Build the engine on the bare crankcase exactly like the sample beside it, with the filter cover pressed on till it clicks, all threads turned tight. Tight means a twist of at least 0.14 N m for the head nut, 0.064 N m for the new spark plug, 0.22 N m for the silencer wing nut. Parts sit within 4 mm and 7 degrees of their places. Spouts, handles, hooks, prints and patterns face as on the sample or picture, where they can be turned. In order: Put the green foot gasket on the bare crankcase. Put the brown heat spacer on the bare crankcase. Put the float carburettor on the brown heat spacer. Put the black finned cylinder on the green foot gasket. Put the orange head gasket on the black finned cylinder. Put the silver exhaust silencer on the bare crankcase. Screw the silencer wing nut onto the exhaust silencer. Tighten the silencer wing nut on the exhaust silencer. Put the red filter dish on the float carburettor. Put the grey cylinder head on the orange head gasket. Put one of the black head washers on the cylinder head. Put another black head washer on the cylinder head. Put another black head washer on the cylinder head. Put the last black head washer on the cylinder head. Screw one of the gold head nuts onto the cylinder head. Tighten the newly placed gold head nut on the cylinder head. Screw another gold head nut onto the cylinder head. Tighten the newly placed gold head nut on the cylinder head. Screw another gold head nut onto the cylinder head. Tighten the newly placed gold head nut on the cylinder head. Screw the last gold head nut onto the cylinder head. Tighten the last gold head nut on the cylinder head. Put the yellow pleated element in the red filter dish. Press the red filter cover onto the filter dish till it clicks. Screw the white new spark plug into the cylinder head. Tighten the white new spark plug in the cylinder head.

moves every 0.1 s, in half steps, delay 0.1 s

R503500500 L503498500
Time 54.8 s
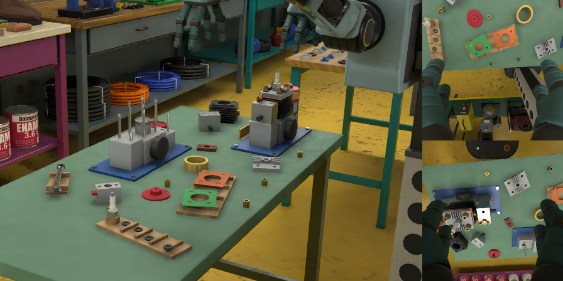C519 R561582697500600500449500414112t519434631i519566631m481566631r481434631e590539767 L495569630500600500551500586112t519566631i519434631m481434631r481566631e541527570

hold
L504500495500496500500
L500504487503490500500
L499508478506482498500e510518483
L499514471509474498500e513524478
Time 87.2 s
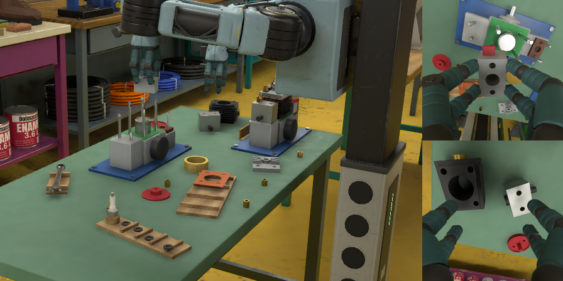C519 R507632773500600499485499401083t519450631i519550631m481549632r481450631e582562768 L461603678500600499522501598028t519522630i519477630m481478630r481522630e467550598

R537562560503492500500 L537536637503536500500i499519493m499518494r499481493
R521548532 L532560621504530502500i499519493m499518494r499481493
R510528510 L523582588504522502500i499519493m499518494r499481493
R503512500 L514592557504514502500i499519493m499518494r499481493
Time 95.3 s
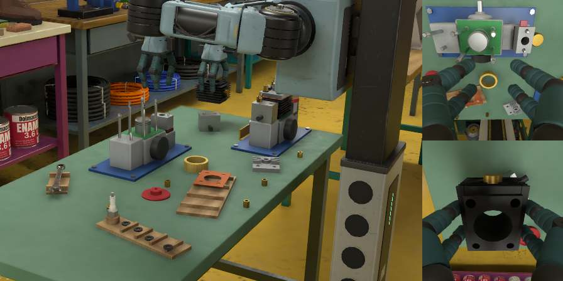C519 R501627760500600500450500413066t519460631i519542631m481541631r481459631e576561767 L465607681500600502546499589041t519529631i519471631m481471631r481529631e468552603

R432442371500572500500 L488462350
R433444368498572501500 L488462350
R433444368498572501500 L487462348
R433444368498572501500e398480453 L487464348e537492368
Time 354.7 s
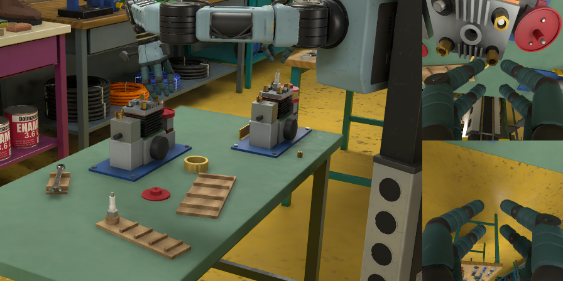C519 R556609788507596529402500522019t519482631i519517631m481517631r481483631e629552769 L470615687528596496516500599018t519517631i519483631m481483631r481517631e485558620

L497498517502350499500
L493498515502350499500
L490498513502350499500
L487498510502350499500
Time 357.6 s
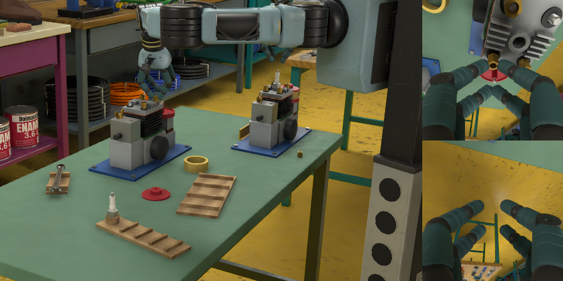C519 R556609788507596529402500522019t519482631i519517631m481517631r481483631e629553769 L467616691510596527405501531008t519513631i519488631m481494629r481506629e486558603

L516498488501652502500
L514498485500652500500
L511498482500652500500
L507498482500652500500e497498567
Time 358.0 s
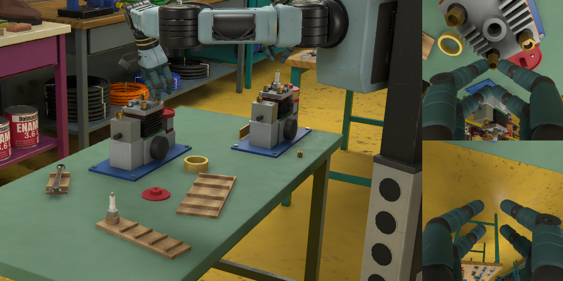C519 R556609788507595529402500522019t519482631i519517631m481517631r481483631e629553769 L469616688528596507474500597008t519513631i519488631m481494629r481506629e485559614

L503498480500652500500e499494563
L499498481500652500500e502490556
L494498482500652500500
L491498484500652500500
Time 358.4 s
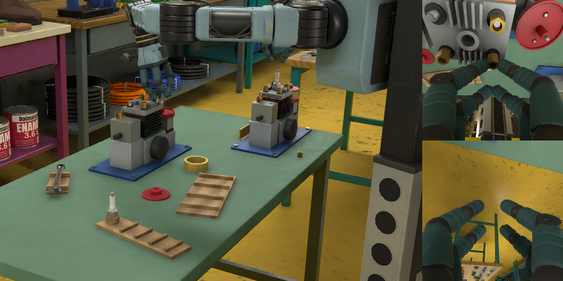C519 R556609788507595529402500522019t519482631i519517631m481517631r481483631e629553769 L469616685526596486548499588008t519512631i519488631m481494629r481506629e485558621

L488498487501650502500
L486498491500650503500
L485498493500652503500
L483498497500652503500
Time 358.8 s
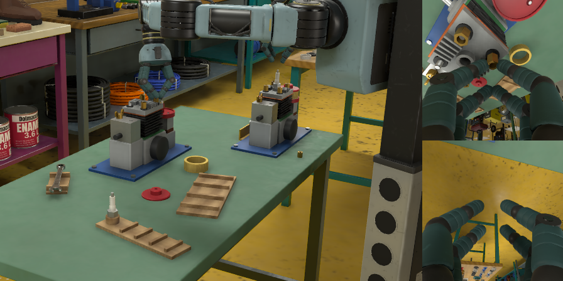C519 R556609788507596529402500522019t519482631i519517631m481517631r481483631e629553769 L466617683506596472598499520008t519512630i519488631m481494629r481506629e485557625

L484498502500652500500
L485498506500652500500e499488471
L488498511500652500500e500484463
L492498513501652502500
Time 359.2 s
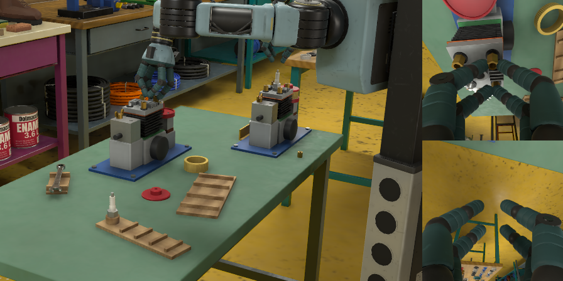C519 R556609788507596529403500522019t519482631i519517631m481517631r481483631e629553769 L463617684482596477578500437008t519512631i519488631m481494629r481506629e485556622

L497498512501624502500
L500498507498578501500
hold
L503498500
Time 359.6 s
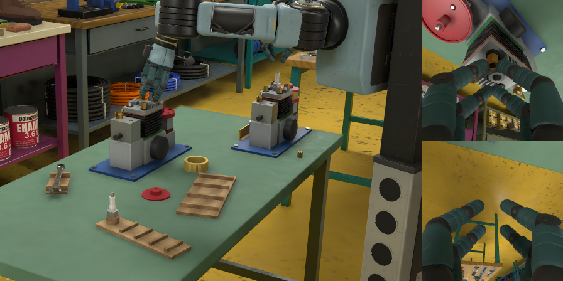C519 R556609788507596529402500522019t519482631i519517631m481517631r481483631e629553769 L461617686471596493523500403008t519512631i519488631m481494629r481506629e485554614

hold
hold
L503496498502494499500t500495498i500510495m500505498r500495498
L503492498502482499500t500498499i500504498m500502499r500498499
L504488492500442500500t500501500i500499500m500499500r500501500
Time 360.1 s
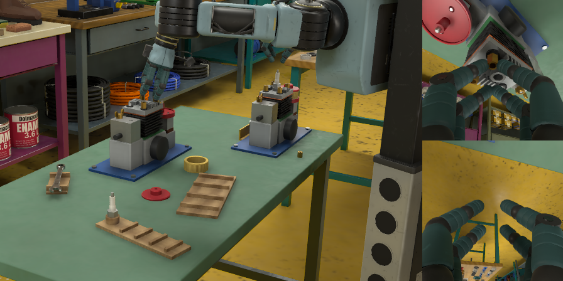C519 R556609788507596529402500522019t519482631i519517631m481517631r481483631e629553769 L461617686472596493522500403008t519512631i519488631m481494629r481506629e485554614

L506488488500398500500t500503500i500497500m500497500r500503500
L511490484500368500500t500504500i500496500m500496500r500504500
L515496487500354500500t500503500
L517498490498350501500i500497500m500494501r500506501
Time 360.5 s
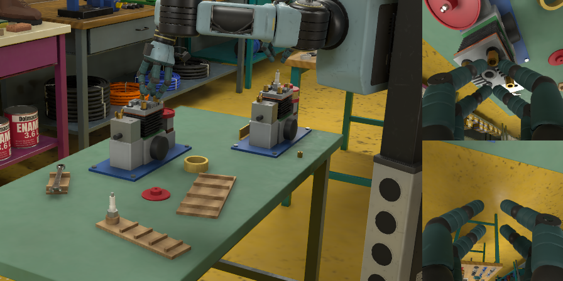C519 R556609788507596529403500522019t519482631i519517631m481517631r481483631e629553769 L462615685478596482564500423013t519515631i519485631m481491629r481509629e485554619

L518498491498350501500t500501500m500494502r500506502
L521498495498350501500m500494502r500506502e502508526
L522498499498350501500e501506514
L521500505500350500500e498508504
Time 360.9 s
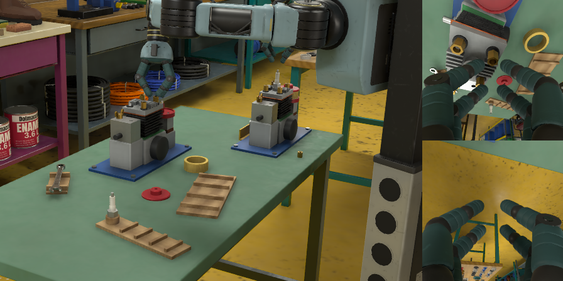C519 R556609788507596529402500522019t519482631i519517631m481517631r481483631e629553769 L465615683500596471600500499018t519517631i519483631m481485630r481514630e485556625

L519500509500350500500e498510491
L516498511500350500500m500499500r500501500e497510480
L512498513500348500500e498508467
L509498516500348500500e498506460
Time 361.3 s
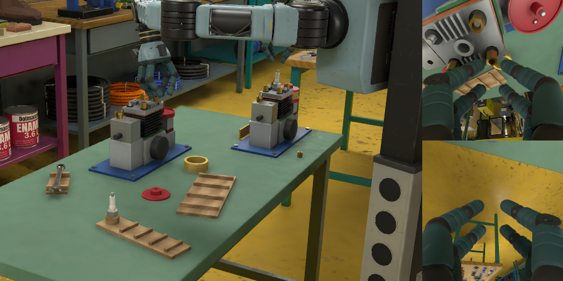C519 R556609788507596529402500522019t519482631i519517631m481517631r481483631e629553769 L469615685522596481565500576018t519517631i519482631m481483631r481516631e485557623

L505498516500348500500e500506450
L500498517500350500500e501500447
L496498515502350499500
L493498515502350499500
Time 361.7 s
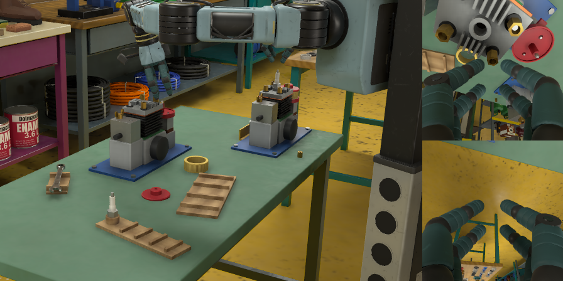C519 R556609788507596529402500522019t519482631i519517631m481517631r481483631e629553769 L470615688528596505483500599018t519517631i519482631m481483631r481517631e485558615

L490498513502348499500
L487498510500348497500
L485498506502348499500
L484498502502350499500
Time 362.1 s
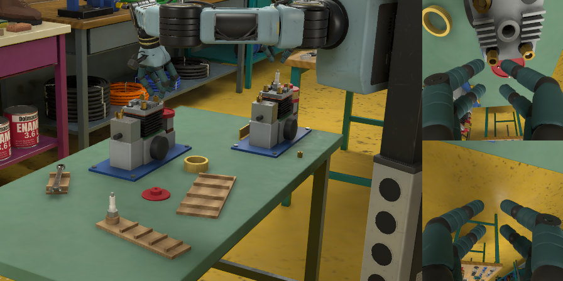C519 R556609788507596529403500522019t519482631i519517631m481517631r481483631e629553769 L467615691514596525413500550018t519517631i519482631m481483631r481517631e486558605

L484500499502350499500
L486504495502350499500e501490504
L488508491500356500500
L492508493500396500500
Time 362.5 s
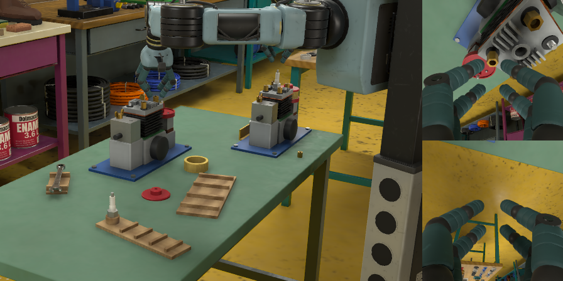C519 R556609788507596529402500522019t519482631i519517631m481517631r481483631e629553769 L464615691490596527406500466018t519517631i519482631m481483631r481517631e487557602

hold
hold
hold
hold
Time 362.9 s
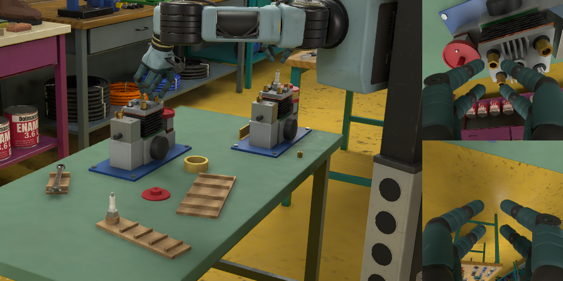C519 R556609788507596529402500522019t519482631i519517631m481517631r481483631e629553769 L462617690479596520430500428018t519517631i519482631m481483631r481517631e486556604

hold
Lt500496500i500505500m500504500r500496500
L502498499501502502500
Li500505500m500504500r500496500
L503500498500504500500t500499500i500502499m500501500r500499500
